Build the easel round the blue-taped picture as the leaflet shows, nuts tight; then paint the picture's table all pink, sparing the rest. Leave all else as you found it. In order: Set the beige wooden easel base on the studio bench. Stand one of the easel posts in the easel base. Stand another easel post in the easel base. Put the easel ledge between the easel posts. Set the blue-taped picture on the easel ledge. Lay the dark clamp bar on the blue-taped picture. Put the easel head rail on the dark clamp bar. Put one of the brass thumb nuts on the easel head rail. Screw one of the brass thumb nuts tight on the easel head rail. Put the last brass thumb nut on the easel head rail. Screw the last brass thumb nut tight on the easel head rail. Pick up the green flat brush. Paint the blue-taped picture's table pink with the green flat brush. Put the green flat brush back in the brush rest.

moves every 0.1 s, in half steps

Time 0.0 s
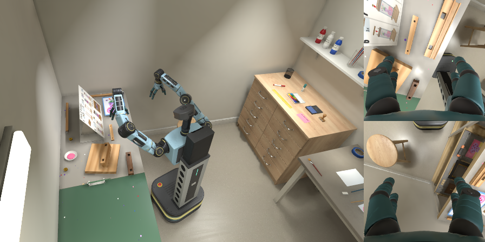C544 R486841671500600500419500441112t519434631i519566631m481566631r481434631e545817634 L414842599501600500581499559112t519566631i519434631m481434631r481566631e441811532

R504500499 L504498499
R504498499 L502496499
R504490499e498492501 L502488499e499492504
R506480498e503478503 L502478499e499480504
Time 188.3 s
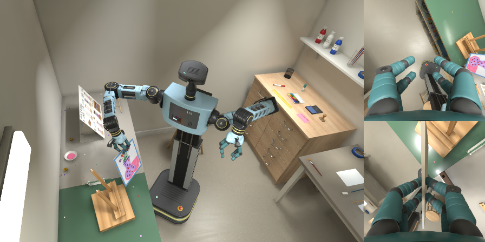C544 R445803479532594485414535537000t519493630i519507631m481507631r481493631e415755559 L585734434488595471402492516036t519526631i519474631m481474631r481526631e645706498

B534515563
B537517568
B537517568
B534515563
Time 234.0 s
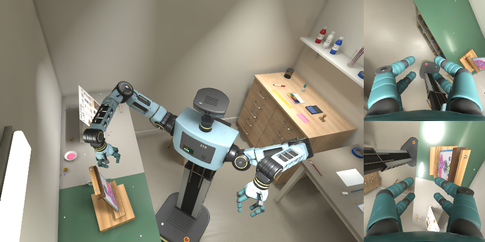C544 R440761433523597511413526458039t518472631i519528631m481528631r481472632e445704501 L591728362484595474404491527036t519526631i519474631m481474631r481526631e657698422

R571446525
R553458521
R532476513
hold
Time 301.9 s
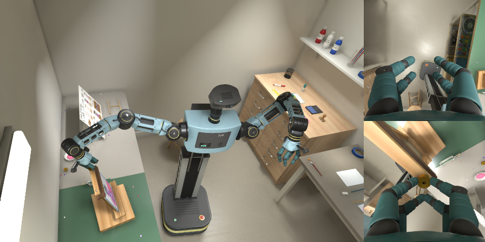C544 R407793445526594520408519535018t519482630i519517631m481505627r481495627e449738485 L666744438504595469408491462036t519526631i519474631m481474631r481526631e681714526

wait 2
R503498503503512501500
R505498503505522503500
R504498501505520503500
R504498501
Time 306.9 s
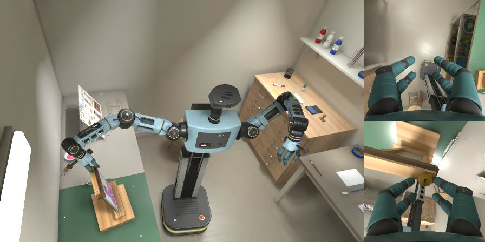C544 R409792444529594517427510568035t518474631i519526631m481525631r481475631e449738486 L666744438504595469408491462036t519526631i519474631m481474631r481526631e681714526

R487502511468370485500
R483502506468372485500
R482502504468372485500
R483504499468372487500
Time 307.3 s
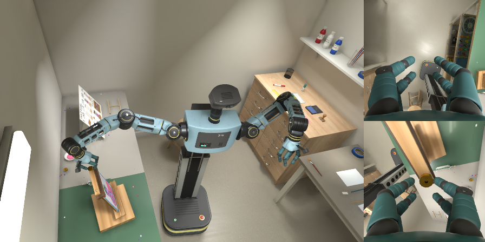C544 R405793445523595519404525492035t518474631i519526631m481525631r481475631e449739487 L666744438504595469408491462036t519526631i519474631m481474631r481526631e681714526

R485504494468370487500
R486504490468370485500
R488502489470370485500e499504498
R491502486470370485500
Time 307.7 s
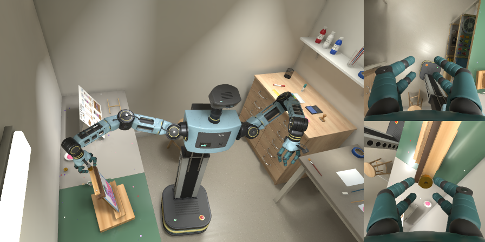C544 R402794443518597516443523421035t518474631i519526631m481525631r481475631e448741487 L666744438504595469408491462036t519526631i519474631m481474631r481526631e681714526

R494502483468372487500
R500502481468372485500
R505500482468372485500
R509500482468370485500
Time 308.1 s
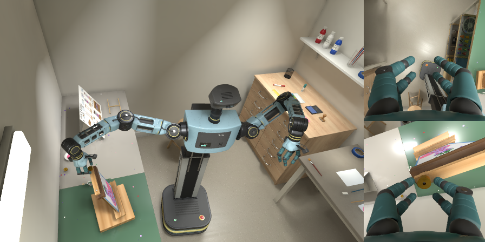C544 R401794440516598510519507402035t518474631i519526631m481525631r481475631e448742487 L666744438504595469408491462036t519526631i519474631m481474631r481526631e681714526

R511498484468370485500
R515496487468370485500
R516496491470378487500
R513498494478416490500
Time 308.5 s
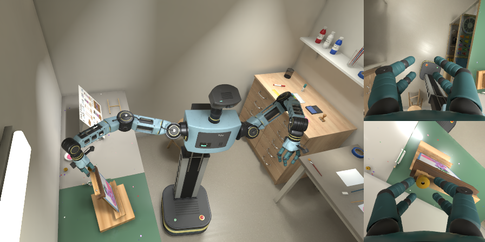C544 R403794437520598505583486446035t518474631i519526631m481525631r481475631e448744488 L666744438504595469408491462036t519526631i519474631m481474631r481526631e681714526

R508498498490458495500
hold
hold
hold
R499498503t500506500i500494500m500494500r500506500
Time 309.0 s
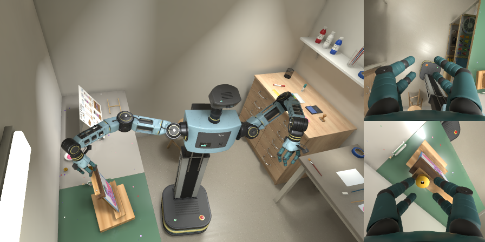C544 R404794436521598504591482463035t518474631i519526631m481525631r481475631e448745487 L666744438504595469408491462036t519526631i519474631m481474631r481526631e681714526

R497498503t500503500i500498500m500498500r500502500
Rt500505498i500492498m500492498r500508498
Rt500505500i500495500m500495500r500505500
hold
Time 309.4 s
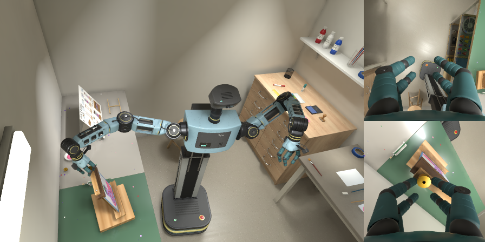C544 R403794437521598504591482463025t518479630i519520630m481519630r481481630e448745487 L666744438504595469408491462036t519526631i519474631m481474631r481526631e681714526

Rt500498501i500502501m500497501r500503501
Rm500497501r500503501
Rt500505498i500493498m500495498r500505498
Rt500511497i500486496m500489496r500511496
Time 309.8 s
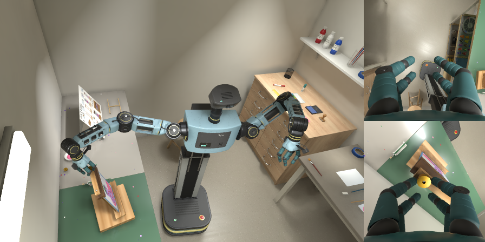C544 R404794437521598504591482463024t518480631i519519631m481514630r481486630e448745487 L666744438504595469408491462036t519526631i519474631m481474631r481526631e681714526

Rt500514495i500481493m500486493r500515493
Rt500512496r500512495
Rt500513496i500481493m500492496
Rt500515494i500477490m500490495r500510495
Rt500523490i500465481m500479488r500521487
Rt500528486i500460474m500473482r500527481
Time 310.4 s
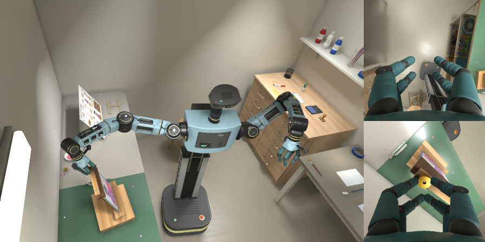C544 R404794437521598504591482463020t518482630i519518631m481506626r481495627e448745487 L666744438504595469408491462036t519526631i519474631m481474631r481526631e681714526

Ri500459474m500473481
Rt500528486r500527481
Rt500522490i500465480m500480487r500521487
Rr500520487
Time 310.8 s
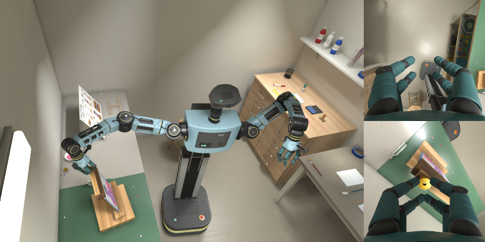C544 R404794437521598504591482463017t519484630i519517631m481505626r481495627e448745487 L666744439504595469408491462036t519526631i519474631m481474631r481526631e681714526

Rt500523489i500463477m500477485r500524484
Rt500526486i500460473m500474481r500527480
hold
R500498500500502500500
R500498500503510501500t499525487
R498500501505520503500
R497500499505518503500
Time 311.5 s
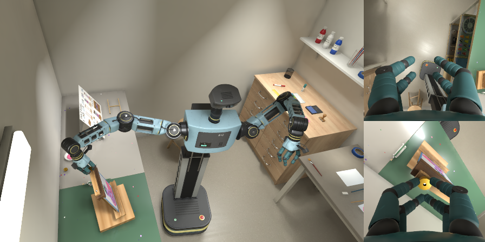C544 R404794437521598504588483456016t518485629i519517630m481505626r481495627e448745487 L666744439504595469408491462036t519526631i519474631m481474631r481526631e681714526

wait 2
R499500498
hold
R499500498500502500500
R497500499503510501500
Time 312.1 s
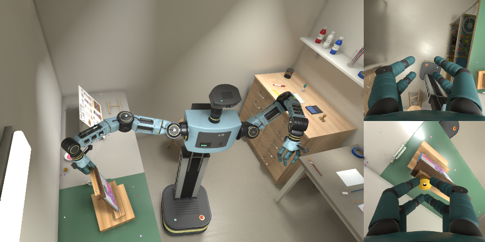C544 R404794437521598504587484453016t518485629i519517630m481505626r481495627e448745487 L666744439504595469408491462036t519526631i519474631m481474631r481526631e681714526

R497500499503516503500
R497500499503514503500
hold
hold
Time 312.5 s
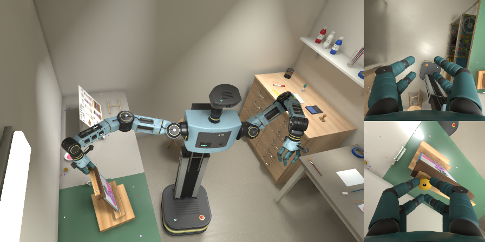C544 R403794437520598504583486447016t518485629i519517630m481505626r481495627e448744487 L666744439504595469408491462036t519526631i519474631m481474631r481526631e681714526

hold
R497500499503508501500
R497500499503514501500
R497500499503514501500
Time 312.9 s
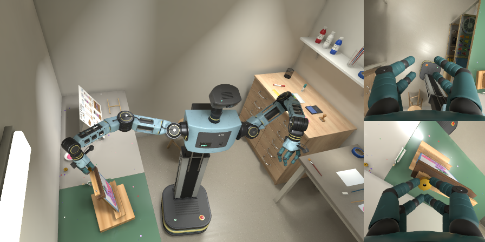C544 R403794438520598505581486443016t518485629i519516630m481505626r481495627e448744487 L666744439504595469408491462036t519526631i519474631m481474631r481526631e681714526

hold
hold
hold
R497500497503506501500
R497500497503508501500
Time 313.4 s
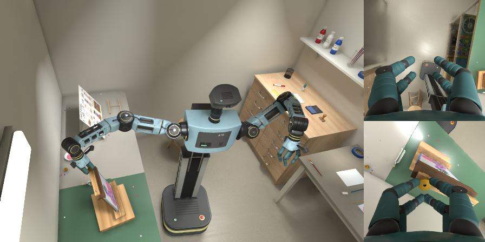C544 R403794438520598505579487440015t518485629i519516630m481505626r481495627e448744487 L666744439504595469408491462036t519526631i519474631m481474631r481526631e681714526

R497500497503508501500
hold
hold
R499500498
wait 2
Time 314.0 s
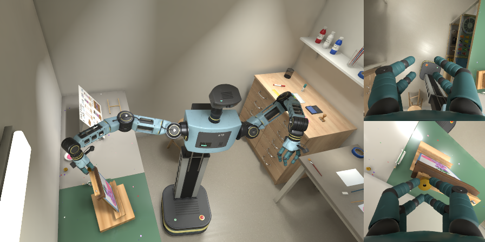C544 R403794438519598505577488438015t518485629i519516630m481505626r481495627e448744487 L666744439504595469408491462036t519526631i519474631m481474631r481526631e681714526

R497500499501508502500
R497500499503514503500
Rt501524488i499460472
hold
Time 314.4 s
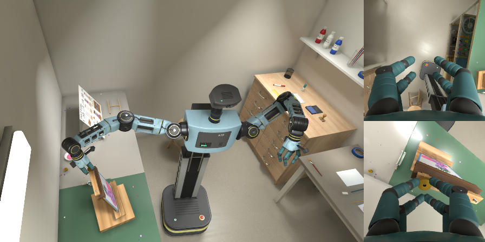C544 R403794438519598505574490434015t518485629i519516630m481505626r481495627e448744487 L666744439504595469408491462036t519526631i519474631m481474631r481526631e681714526

hold
R497500497500502500500
hold
hold
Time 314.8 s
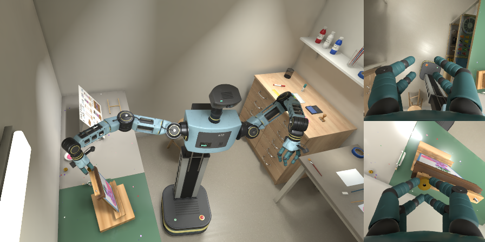C544 R403794438519598505574490433015t519485629i519516630m481505626r481495627e448744487 L666744439504595469408491462036t519526631i519474631m481474631r481526631e681714526

R497500499503508501500
R497500499503514501500
R497500499503514501500
hold
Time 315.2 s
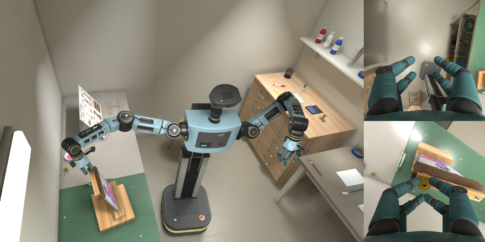C544 R403794438519598506570491429015t519485629i519516630m481505626r481495627e448744487 L666744439504595469408491462036t519526631i519474631m481474631r481526631e681714526

R497500499
hold
hold
R496500499505520503500t500520491i499466479m500479486r500521486
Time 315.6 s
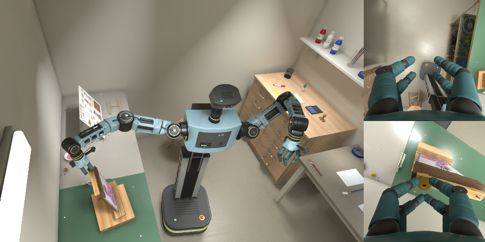C544 R403794438519598506569491428015t519485629i519516630m481505626r481495627e448744487 L666744439504595469408491462036t519526631i519474631m481474631r481526631e681714526

R494502502510540505500t500517494i499470483m500483490r500517490
R493502504515556508500t500514495i499473485m500486492r500514492
R494500506516566510500t500513496i500475488m500488494r500512494
R492502507518570509500t500512496i500477489m500490495r500510495
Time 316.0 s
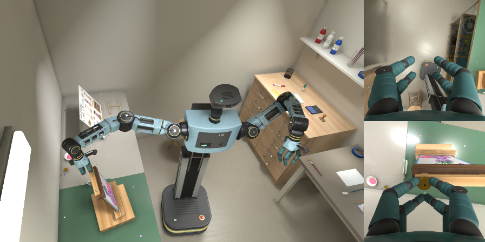C544 R402794439517598508541501409017t519483630i519516630m481505627r481494627e448744487 L666744439504595469408491462036t519526631i519474631m481474631r481526631e681714526

R492502507516572510500t500512496i500478490m500491496r500509495
R494502506518572509500t500512496i500479490m500492496r500508496
R494500508518572509500t500511496i500480491
R494500508518572509500i500481491m500493496r500507496
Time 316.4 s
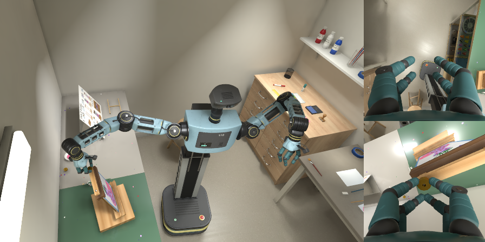C544 R402794440516598512498513401017t518483631i519516630m481506627r481494627e448743486 L666744439504595469408491462036t519526631i519474631m481474631r481526631e681714526

R497500509516572510500m500493497
R497500509516574510500t500511497i500482492r500507497
R497500511518574509500
R497498511518572509500
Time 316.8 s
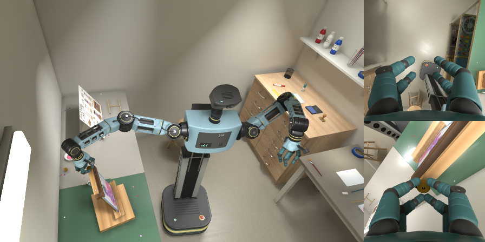C544 R402794441517597515456521413009t518486630i519511628m481506627r481494627e448743486 L666744438503595469408491462036t519526631i519474631m481474631r481526631e681714526

R500498513518572509500
R500498513518572509500t500510496i500489496
R501498515518572509500t500507498i500495499m500495498r500505498
R501498515518572509500t500504499i500499501m500498500r500502500
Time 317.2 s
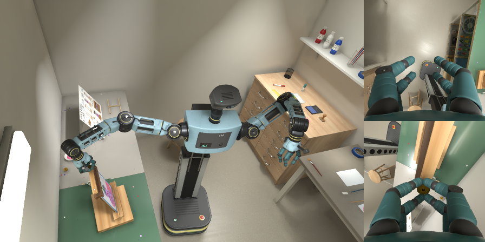C544 R403794442519597518422526443000t519490629i519505627m481506628r481494628e448742485 L666744438504595469408491462036t519526631i519474631m481474631r481526631e681714526

R502498512518572509500t500500501i500502502m500500501r500500501
R504498511518572509500t500499501i500504502m500502501r500498501
R506498511518572509500t500498501m500503501r500497501
R506496511518572509500i500505502m500503501r500496501
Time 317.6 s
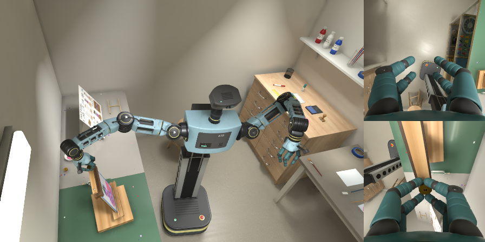C544 R404793443522596519405525484001t519489630i519507628m481509629r481492629e448742485 L666744438504595470408491462036t519526631i519474631m481474631r481526631e681714526

R508496510518572509500t500498500i500505502m500503501
R508498510518572509500t500496501i500509503m500506502r500494502
R509498508518570509500t500495502i500511504m500505502
R507498508513548506500i500513504m500504501
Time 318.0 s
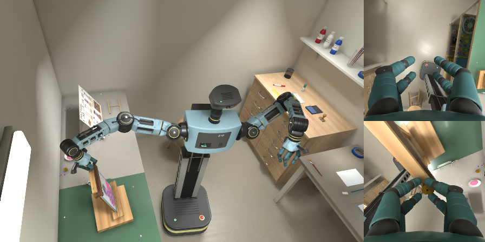C544 R405793443525595519406520528005t518486631i519508629m481516632r481486631e448742484 L666744438504595470408491462036t519526631i519474631m481474631r481526631e681714526

Ri500514504
R501502508503508501500i500514504
R499502509i500515504m500498499
Rt501497501i500516504m500496499
R499498504500500500500i500517505
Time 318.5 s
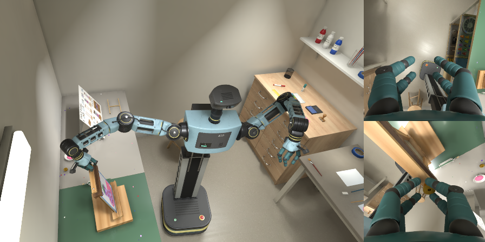C544 R406793443526595519408519533007t518486631i519509629m481519632r481485631e448742485 L666744438504595470408491462036t519526631i519474631m481474631r481526631e681714526

Ri500518505m500495499
Ri500518505m500494499
Ri500519504m500493498
Ri500519504m500492498
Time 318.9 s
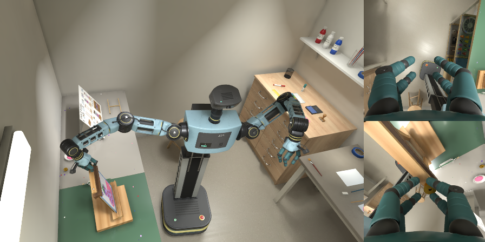C544 R406792442526595518407519532012t519484632i519511630m481519632r481485631e448742484 L666744438504595470408491462036t519526631i519474631m481474631r481526631e681714526

R498494507t499493499i500528502m500500498r500492500
R491472505t499487499i500535500m500505498r500488500
R486458502t500491499i500536499m500507498
R492466501i500507499
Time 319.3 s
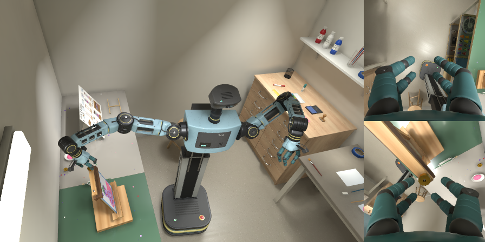C544 R404788443526595518408519533054t519473631i519543631m481523630r481475631e448743483 L666744438504595469408491462036t519526631i519474631m481474631r481526631e681714526

Ri500489499m500505500
Ri500484500
Ri500488500m500501501
hold
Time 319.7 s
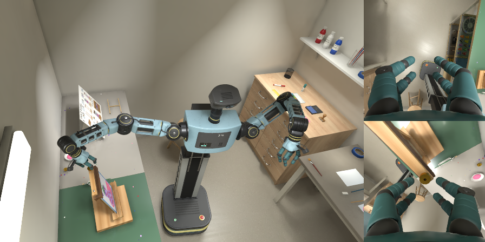C544 R404787442526595519408519533039t519473631i519529631m481526631r481474631e448743481 L666744438504595469408491462036t519526631i519474631m481474631r481526631e681714526

R504498505
R506502513
R512512517499500498500i500499500
R514526517
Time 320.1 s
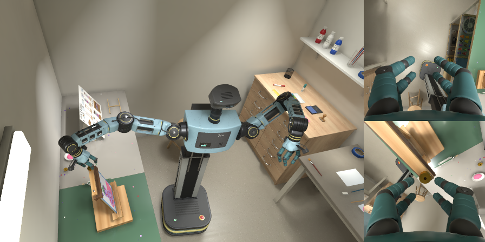C544 R405788444526595519408519533038t519473631i519527631m481526631r481473631e448742484 L666744438504595469408491462036t519526631i519474631m481474631r481526631e681714526

R514532512
R509522508
R506510504
hold
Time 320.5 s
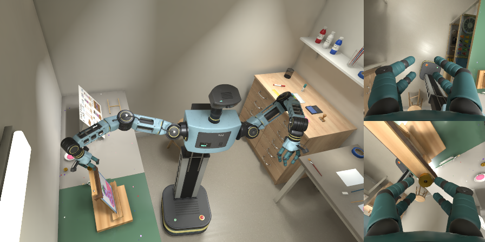C544 R406792445527595519408520533037t519473631i519527631m481526631r481473631e448741486 L666744438504595469408491462036t519526631i519474631m481474631r481526631e681714526

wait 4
R503496501
hold
hold
R501498502
hold
hold
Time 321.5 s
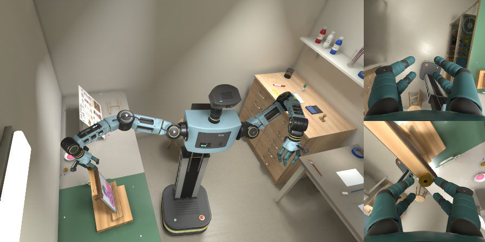C544 R406792445527594518408520533037t519473631i519527631m481526631r481473631e448741486 L666744438504595469408491462036t519526631i519474631m481474631r481526631e681714526

R503498501i500498500m500499500r500501500
Rt500504499i500493498m500493498r500507498
Rt500501500i500499500m500499500r500501500
Rt500505499i500493498m500493498r500507498
Rt500500501i500500501m500500501r500500501
Rt500504500i500492499m500493499r500507499
Rt500507498i500487496m500488497r500512497
